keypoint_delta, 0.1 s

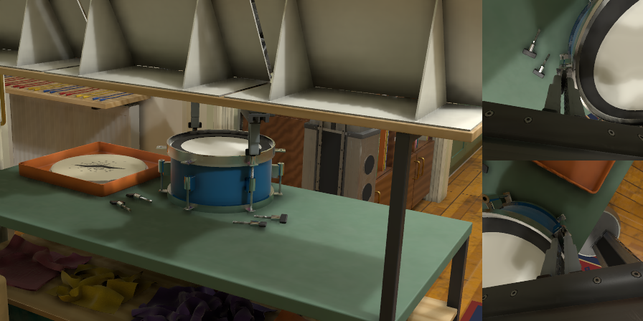R -111 408 1796, 0 100 0, -9 0 100, 7. L 39 407 1538, 0 100 0, -16 0 99, 7. Base. Camera 1386, 1 27 96, 100 -3 0

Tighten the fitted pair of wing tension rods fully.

R499500499497500507504500494 L500500501505500494497500507 B500500500
